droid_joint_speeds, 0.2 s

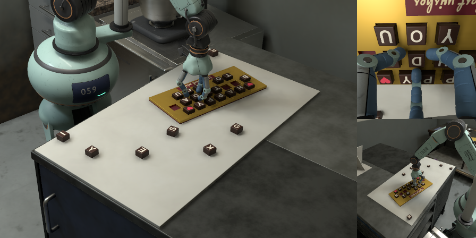R joints -28 31 106 -2 41 -35, 427 225 962, -2 -1 -100, 43 90 -2, 37, tips 0 -28 147, 22 13 146, -22 12 145. Torso joints 322. Base. Camera 1744 -714 1962, -69 46 -56, 54 84 3

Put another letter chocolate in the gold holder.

[0.00, -0.07, -0.01, 0.00, 0.08, 0.00, 0.73, 0.000, 0.000, 0.000, 0.000, 0.000, 0.000, 0.000, 0.000, 0.000, 0.000, 0.000, 0.000, 0.00]
